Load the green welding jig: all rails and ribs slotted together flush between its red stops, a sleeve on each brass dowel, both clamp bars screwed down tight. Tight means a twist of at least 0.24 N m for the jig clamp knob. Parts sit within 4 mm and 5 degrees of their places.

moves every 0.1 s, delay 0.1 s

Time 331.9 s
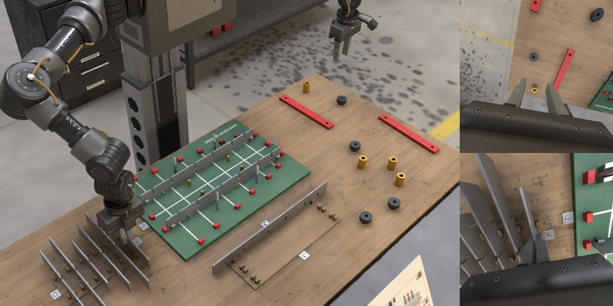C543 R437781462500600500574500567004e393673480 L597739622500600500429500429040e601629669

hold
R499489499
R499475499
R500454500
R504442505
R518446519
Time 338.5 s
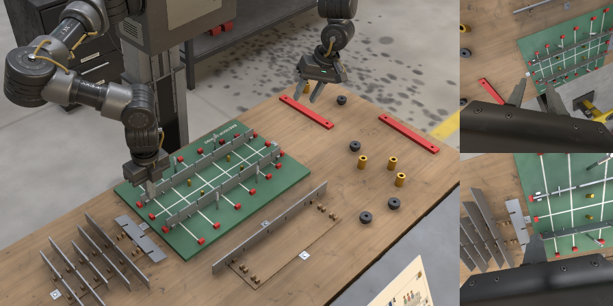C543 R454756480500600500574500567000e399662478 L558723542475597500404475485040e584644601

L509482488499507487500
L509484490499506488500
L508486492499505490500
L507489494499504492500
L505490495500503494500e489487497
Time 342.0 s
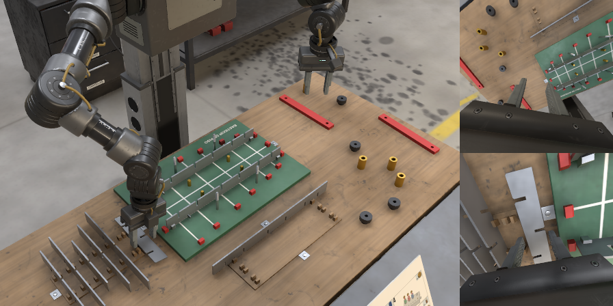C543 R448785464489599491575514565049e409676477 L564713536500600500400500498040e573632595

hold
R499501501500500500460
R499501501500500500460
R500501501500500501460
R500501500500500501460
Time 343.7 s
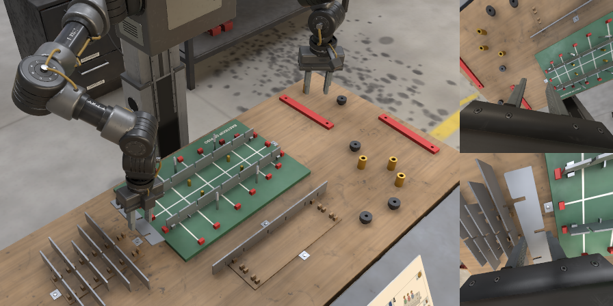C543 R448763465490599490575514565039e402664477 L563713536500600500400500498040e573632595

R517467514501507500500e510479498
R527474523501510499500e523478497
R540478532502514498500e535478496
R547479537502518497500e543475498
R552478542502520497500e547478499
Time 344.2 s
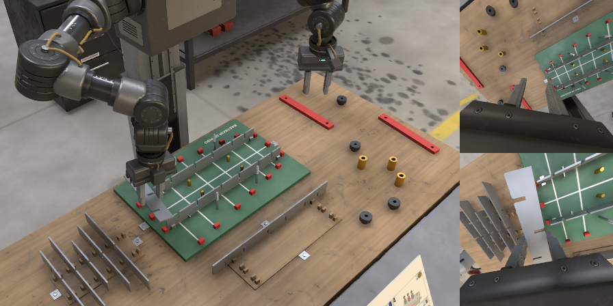C543 R460749475491599494585510552039e414653476 L563713536500600500400500498040e573632595

R551479542502520497500e548482502
R553479542502519495500e547480505
R554480541502519493500e543479507
R556481541503517488500e533486507
R557484539504515483500
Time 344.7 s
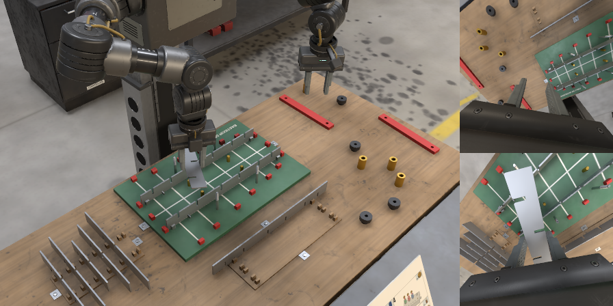C543 R487739495499600499598501520039e436644479 L563713536500600500400500498040e573632595

R556487535504511477500
R551489529503508474500
R546491524502506473500
R543492521502504472500
R540493519501502472500
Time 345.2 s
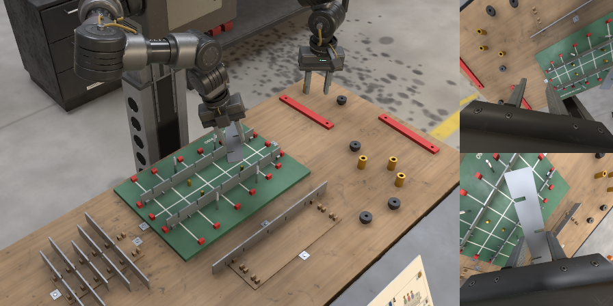C543 R512733511538593501593462503039e438651478 L563713536500600500400500498040e573632595

R538493517501501471500
R536493515501501472500
R533494514501501472500
R532493513500501471500
R530493512500500471500
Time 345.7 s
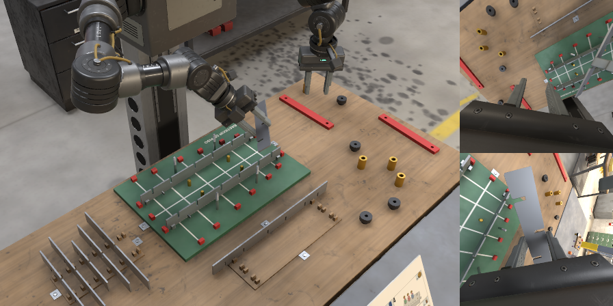C543 R531730520575566502566424501039e432673476 L564713536500600500400500498040e573632595

R530493511500500471500e481574513
R529493510500501471500e489573519
R527493509500501472500e497569524
R525494508500502474500
R521494507499502478500
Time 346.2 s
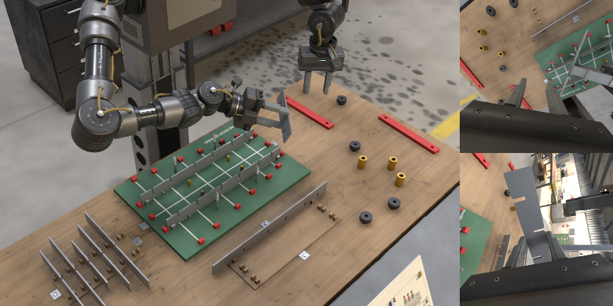C543 R546727526597524503524403500039e428707485 L563713536500600500400500498040e573632595

R516495506499501482500
R510497504499501487500
R506499502500501492500
R502499501500501496500
hold
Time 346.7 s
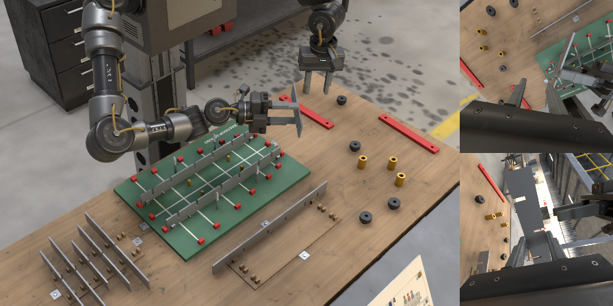C543 R552726529600501501501400500039e431718492 L564713536500600500400500498040e573632595

hold
hold
L492502500500500501490e499499500
L483506500499500502500e497495500
L475510501499500503500e496494500
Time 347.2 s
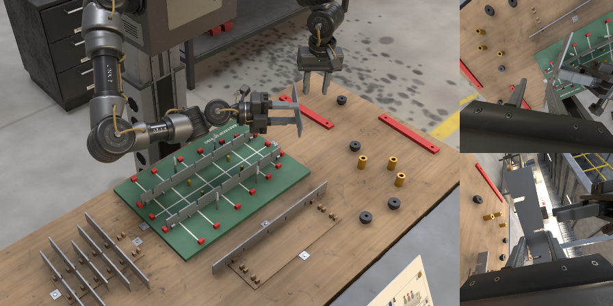C543 R552726529600500501500400500039e431718492 L561714536499600500400499498030e572631595

L472512501499500504500e497498499
L478515501
L487518500
L495520500500500501500
L498519500
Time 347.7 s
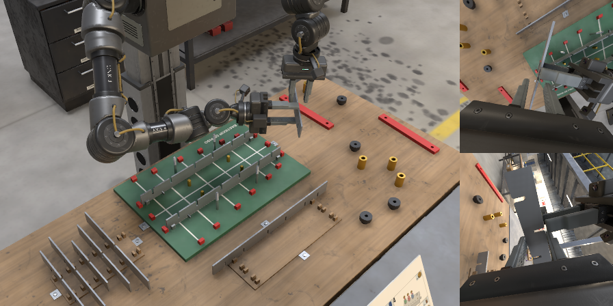C543 R552726529600500501500400500039e431718492 L552722536495600499400495498030e572634594

L499515500
L499510500
hold
L500502501
hold
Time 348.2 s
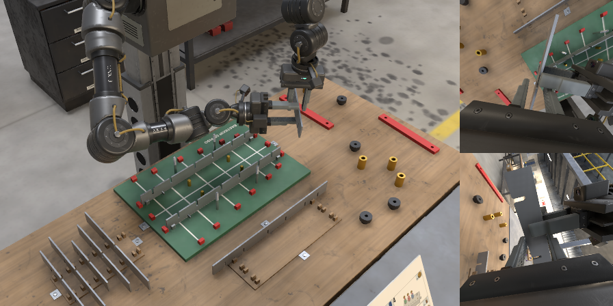C543 R552726529600500501500400500039e431718492 L551727536495600499400495498030e572637593

L500500500500500500470
hold
hold
hold
hold
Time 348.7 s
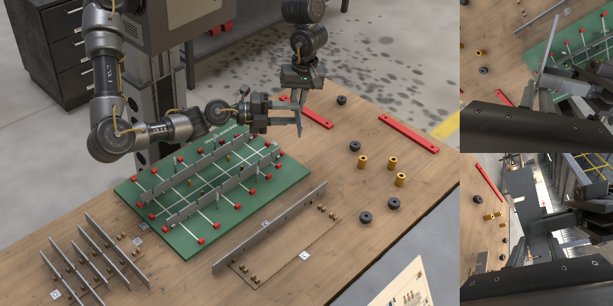C543 R552725529600500501500400500040e431719492 L551727535494600499400494499004e572637593

L501500501
hold
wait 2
R499499500500500500520
hold
hold
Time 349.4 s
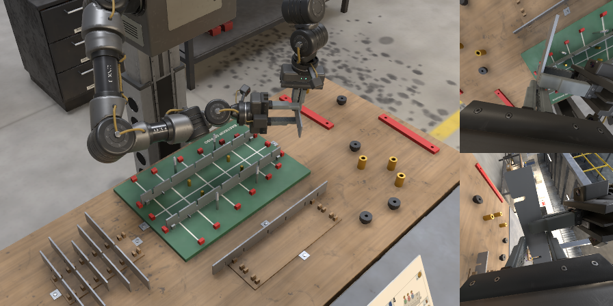C543 R552726529600500501500400500040e431719492 L551727536494600499400494499004e572637593

hold
hold
hold
R494500500
R483500500
R465501499500499502500
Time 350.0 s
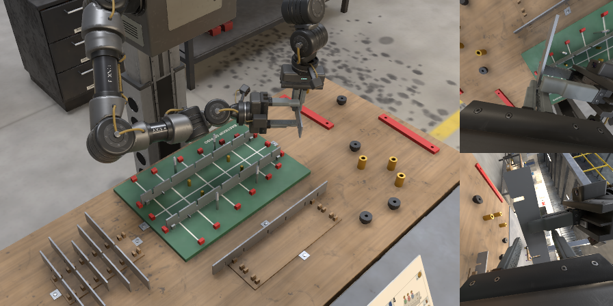C543 R551725529600500501500400500060e429718491 L552727536495600499400495498004e572637593

R446503497500497505500
R436507491499494513469e439457480
R436512484498489523500
R440516477496485532500
R442521473494483538500
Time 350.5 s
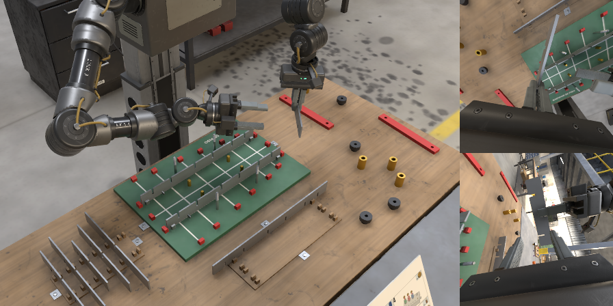C543 R524729524597522511522402503040e402695482 L551727536495600499400495498004e572637592

R442522471491483540500
R440521469489483539500
R439520468487483538500e504453494
R439518466485483538500
R440516465482483537500
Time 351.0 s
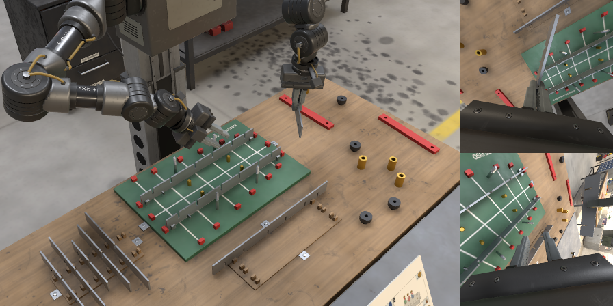C543 R495739510559577525570436532029e396668479 L551727536495600499400495498004e572638593

R442514465481484535500
R448511469482486531500
R456508474483488525500e528481495
R467505480486490518500e524482497
R479504486490493512500e518485498
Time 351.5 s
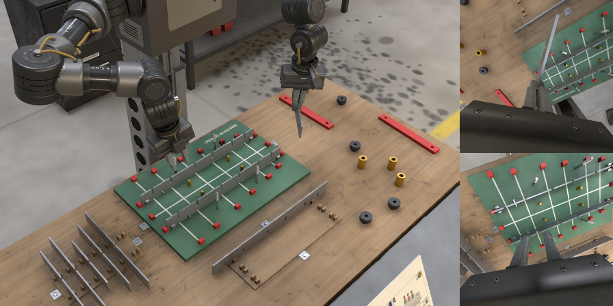C543 R469745495509599507578489561029e407657477 L552727536495600499400495498004e572637593

R488502491494496507500e514491500
hold
hold
hold
L491506503500495500500
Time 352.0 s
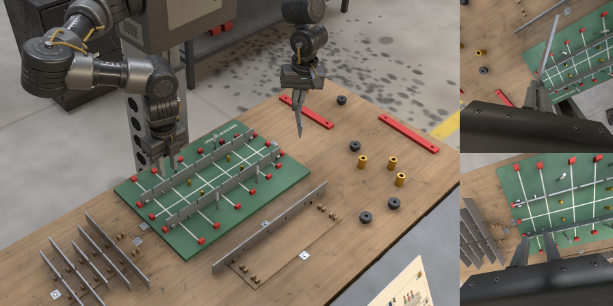C543 R465746492501600500576500566029e411655476 L551727536495600499400495498004e572637593

L481514505500489499500
L466527509500481499500
L454535511500475498500
L447541513501471498500
L447541513501470498500
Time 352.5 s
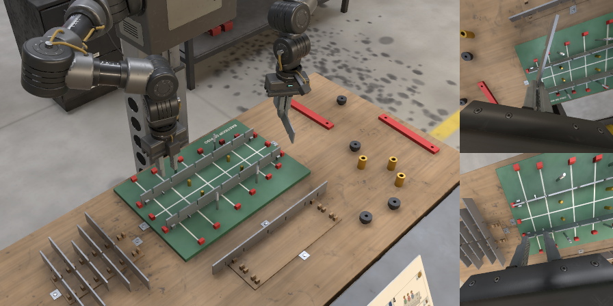C543 R465746492501600500576500565029e410655477 L537739539497600498405497470004e569648587

L450542513501472499500
L456541511501475499500
L470539508501482499500
L482535505501489500500
L492526503500495500500
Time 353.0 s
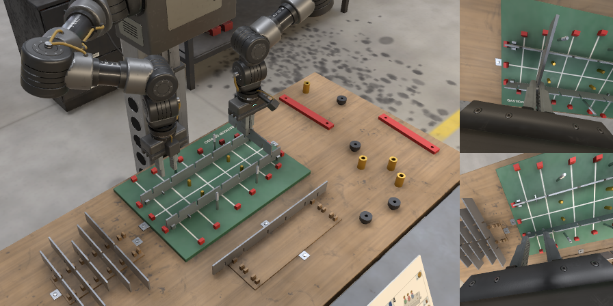C543 R465746492501600500576500565029e410655477 L516760544500600500425500434004e559667578

L497517502e496508499
L500507501e498502499
hold
L500499500
hold
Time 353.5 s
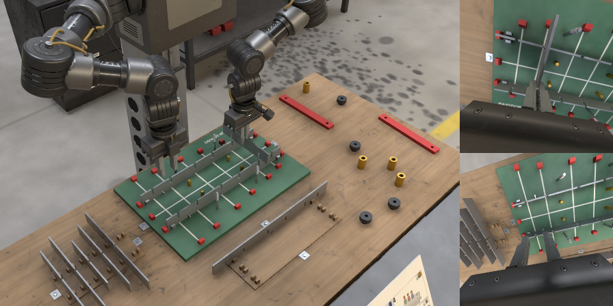C543 R465746492501600500576500566029e411655476 L515766545500600500426500432004e558670578

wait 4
L500498501
hold
hold
L500499500
hold
hold
hold
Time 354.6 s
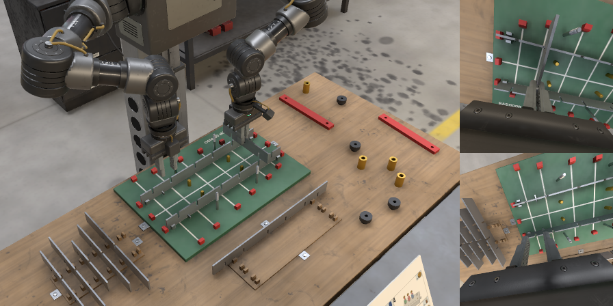C543 R465746492501600500576500565029e411655476 L515766545500600500426500432004e558669578

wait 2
L500507500
L500516499
L500521500
L500520500
L500518500
L500515500
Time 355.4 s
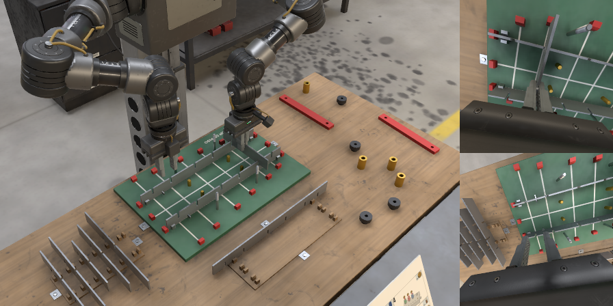C543 R465746492501600500576500565029e411655476 L515774544500600500427500432004e556676578

L500513501
L500510500
L500505500
hold
hold
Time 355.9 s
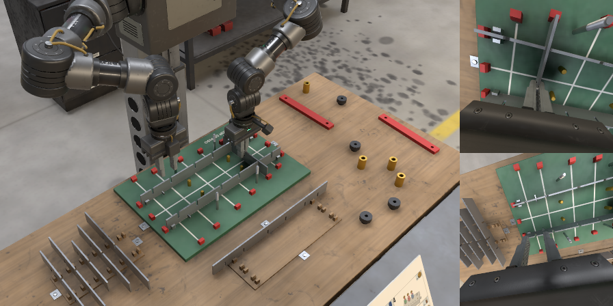C543 R465746492501600500576500565029e411655476 L515779544500600500426500432004e556679578

L500501501500500500516
hold
hold
hold
R495501497 L500494500
R487503490 L500483500
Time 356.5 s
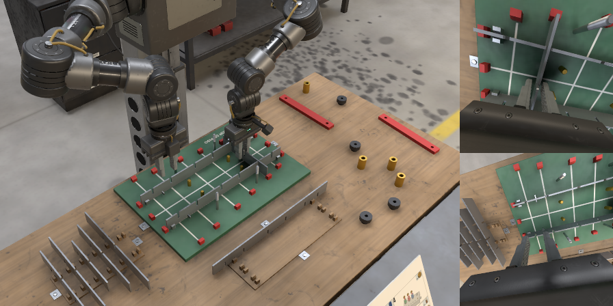C543 R465746492501600500576500566029e410655477 L515779545500600500426500432020e556679578

R474506479 L500467500
R460508467 L500450501
R450510459500499500500 L509446509500500500520e518457507
R447511456 L524453522e532461518
R450511458 L537468535
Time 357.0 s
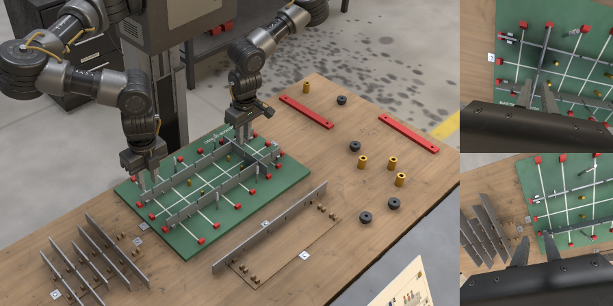C543 R447750477501600500575499566029e389660482 L517760547500600499426500432020e564663581

R453511460 L547481543
R459512465499499501500e475506511 L551487546501499501500
R466516471e485505507 L551490547
R477517481e495503504 L549490546501499500500
R489515491 L548490546
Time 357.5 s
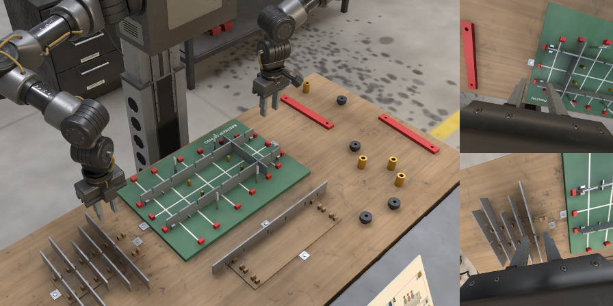C543 R427757460500600500574500567029e378664486 L540750568500600499427499432040e587656602

R497510496 L550489546501499500500
L550490546
L550490546e529489565
L548489546500499500500e523489567
L548489546e519491571
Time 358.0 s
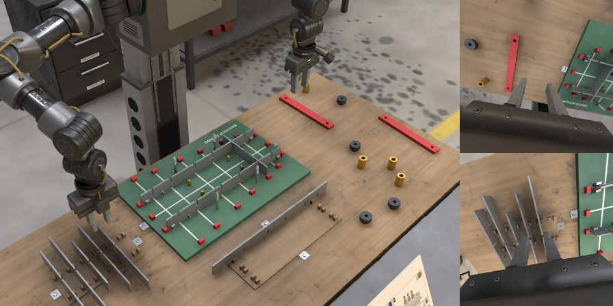C543 R425760458500600500574500567029e378664486 L565745590500600499428499431040e604651634

L548489545
R500500501 L547490544501499500500
L545490542e502496561
L540491538e498490553
L533492530e496490541
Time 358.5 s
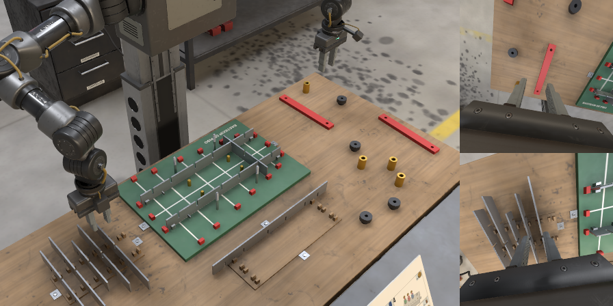C543 R425760459500600500574500567029e378664486 L588740612499600500429499430040e607648668

L524494522e496495529
L516497514e497498517
L509498508e499501511
L504499503e500500504
hold
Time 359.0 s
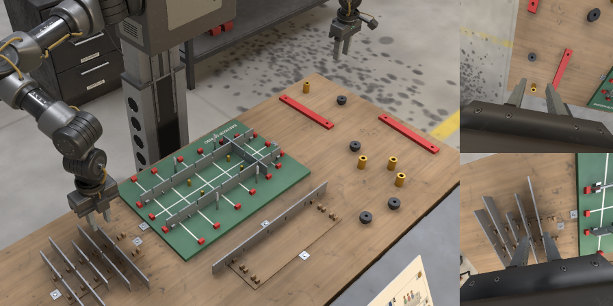C543 R425760458500600500574500567029e378664486 L597738621499600500429499430040e606647677

hold
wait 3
R500500500
hold
L500501500
hold
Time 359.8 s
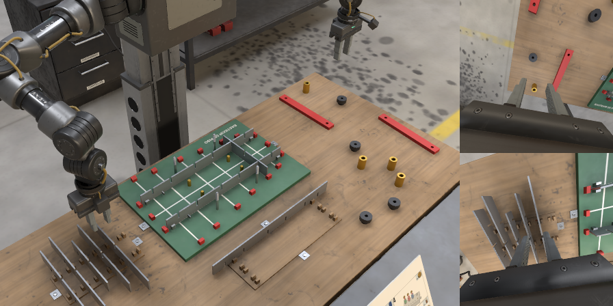C543 R425760458500600500574500567029e378664486 L597738621500600500429500430040e606647677

L500500500
hold
hold
L500500500
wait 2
R504510498
R509521497
R513531496
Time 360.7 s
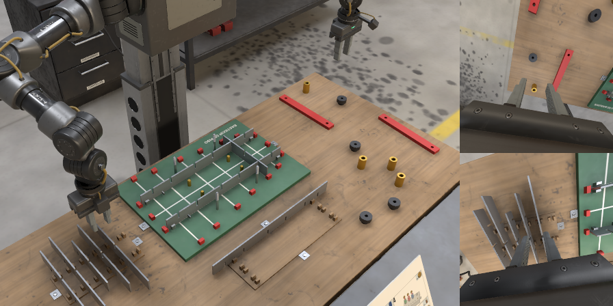C543 R426763458500600500574500567029e381665485 L597738621500600500429500430040e606647677

R513534495
R509533496e516517494
R504528498
R500521500
R500515500
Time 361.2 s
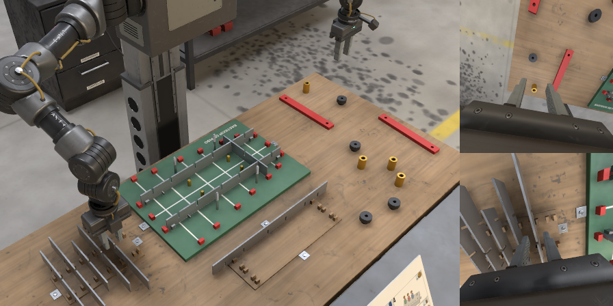C543 R430778456500600500574500567029e389672482 L598738621500600500429500430040e606647677

hold
R500503501
hold
R500500500500499500471
hold
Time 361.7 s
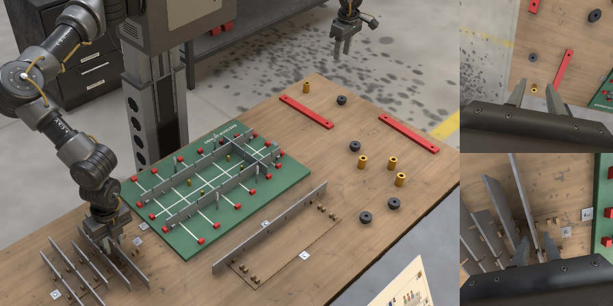C543 R430781456500600500574500567029e389673481 L598738621500600500429500430040e606647677

hold
hold
hold
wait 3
R500487500
R500472501
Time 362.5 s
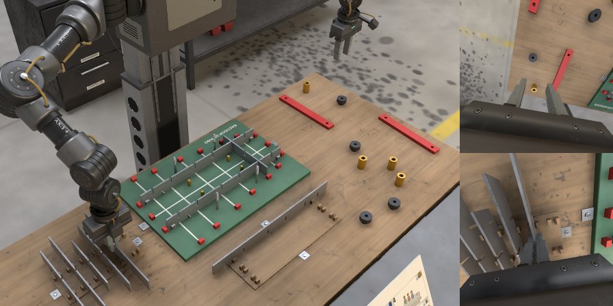C543 R430781456500600500574500567004e389672482 L598738621500600500429500430040e606647677

R502451501
R505439506
R518447522
R531466540e507486498
R541485551
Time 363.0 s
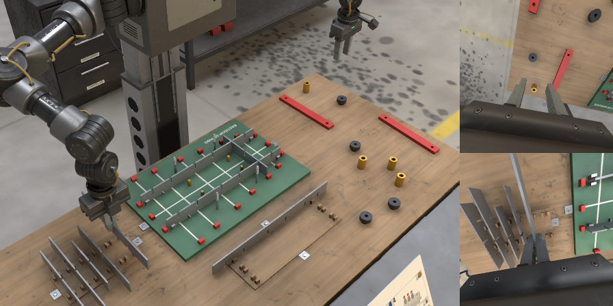C543 R434759462500600499574500567004e384664483 L597738621500600500429500430040e606647677

R545494554
R545500555
R541503552
R531513541e539506489
R521522528e532510493
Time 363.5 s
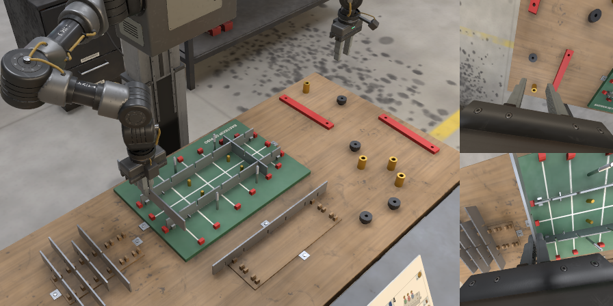C543 R455757487500600499574501567004e403665477 L598738621500600500429500430040e606647677

R510522514e519511497
R504516505e508510499
R500508501e501505500
Re499502500
hold
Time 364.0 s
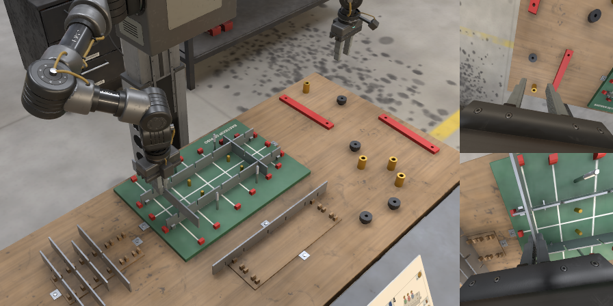C543 R459766493500600500574500567004e408669476 L597738621500600500429500430040e606647677

hold
hold
hold
hold
R499506500
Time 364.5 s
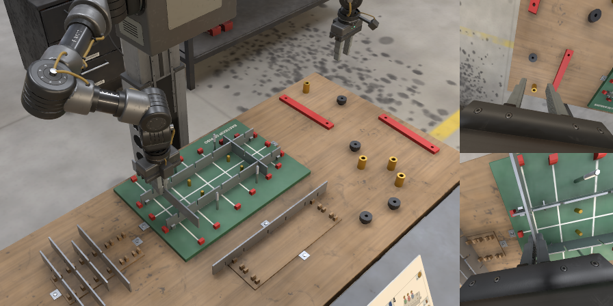C543 R459766493500600500574500567004e408669476 L598738621500600500429500430040e606647677

R499514500
R499520500
R500520500
R500517500
R500514500
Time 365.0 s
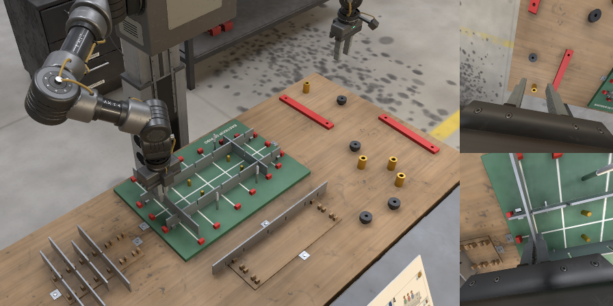C543 R459775492500600500574500567004e409674476 L598738621500600500429500430040e606647677

R500512501
R500510501
R500505500
hold
hold
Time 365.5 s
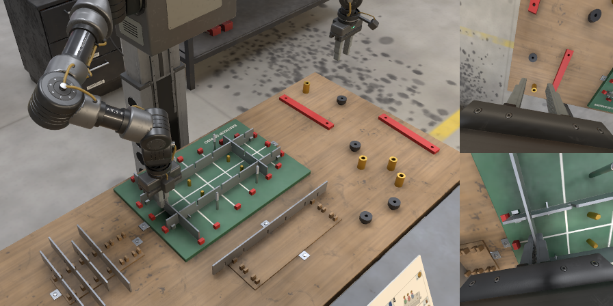C543 R459779493500600500574500567004e410677477 L598738621500600500429500430040e606647677

R500501500500500500516
hold
hold
hold
hold
hold
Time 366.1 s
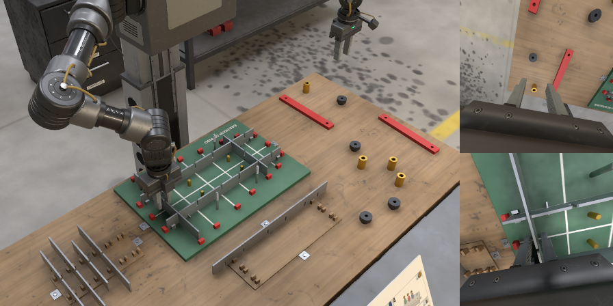C543 R459779493500600500574500567020e410677477 L598738621500600500429500430040e606647677

R500494500
R500483500e498489499
R500467500e493478498
R498450499e488469499
R489448490500500500508e475470503
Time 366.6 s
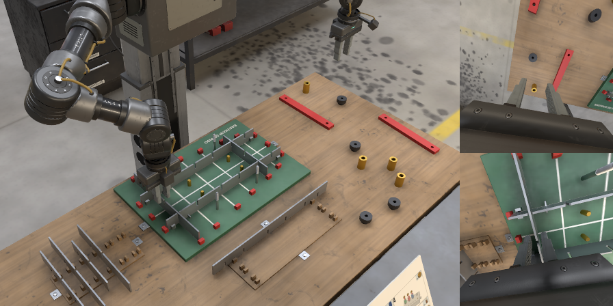C543 R459768492500600500574500567020e408670476 L598738621500600500429500430040e606647677

R474459476e460478509
R461476463e452488513
R454490456e451497516
R452496453500501500500e455499517
R451499453
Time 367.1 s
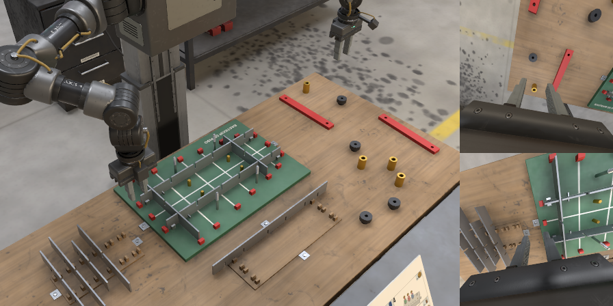C543 R441756475501600500574499567028e385664483 L597738621500600500429500430040e606647677

R453498454
R454499457
R460502463500501501500
R468508469
R480512480
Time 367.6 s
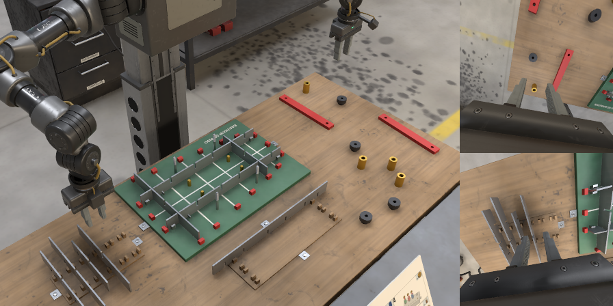C543 R420756455500600501575499566028e375665488 L597738621500600500429500430040e606647677

R490513489
R497509497499500500500
hold
hold
hold
